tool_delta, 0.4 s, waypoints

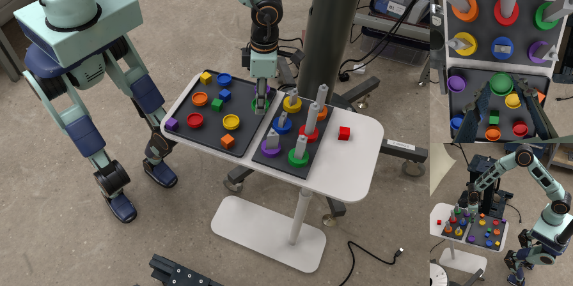R 83 720 695, 0 100 0, -8 0 -100, 45. Base. Camera 1519, -4 79 61, 100 6 0

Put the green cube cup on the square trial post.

R566584442500500500491 B500500500
